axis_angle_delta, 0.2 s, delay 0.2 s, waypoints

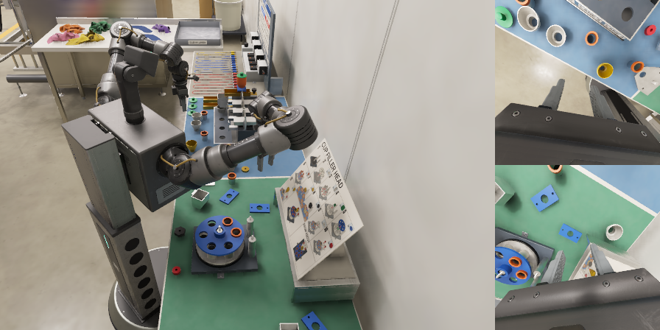R 410 -301 1018, 0 0 -100, 100 -5 0, 48. L 452 304 1013, 1 -1 -100, -41 -91 0, 48. Base. Camera -387 -961 1869, 56 53 -64, 71 -71 3

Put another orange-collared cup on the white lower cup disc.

right position: 0.1 0.0 0.0; rotation: -0.20 0.07 -0.98 0.3
left position: 9.1 4.5 -4.8; rotation: -0.25 -0.67 0.70 4.3; gripper: 6.2
base: 0.0 0.0 0.1
